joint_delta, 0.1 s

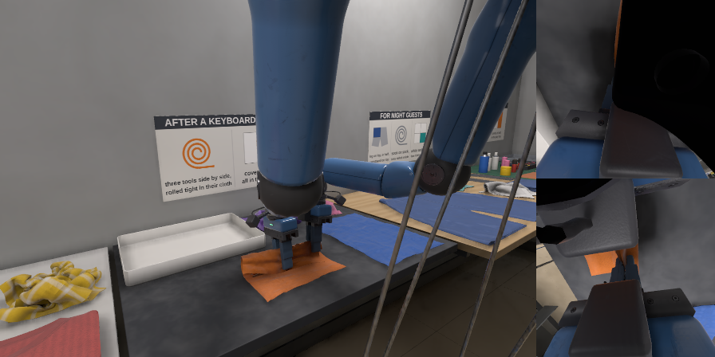R joints -11 10 82 9 -98 -78, 457 -105 34, -14 14 -98, 99 2 -14, 6. L joints -28 18 69 4 -94 -62, 456 -1 20, -14 0 -99, -99 0 14, 23. Torso joints 767. Base. Camera -127 381 388, 84 -50 -20, -51 -86 -4

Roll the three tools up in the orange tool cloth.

R500501499500500500501 L501501497500502499497
